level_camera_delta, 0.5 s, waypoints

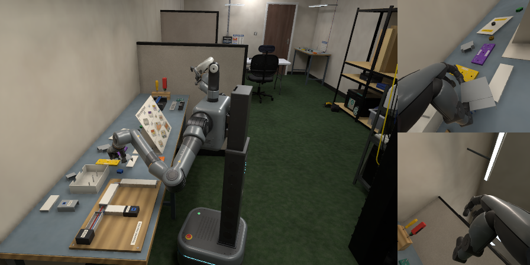R -27 431 2056, -27 48 84, -39 -85 36, 31, tips 17 14 108, 27 79 110, 6 44 75, -13 40 67. L -422 734 1194, 11 99 13, 82 -1 -57, 23, tips 16 -19 109, 26 -74 109, 6 -44 64, -13 -42 57. Base. Camera 1626, 1 42 91, 100 -2 0

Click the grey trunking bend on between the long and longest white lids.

R500500500500500500501t500500500i500500500m500500500r500500500 L496491362502429499485t504473489i498526486m500500500r500501500 B500500500
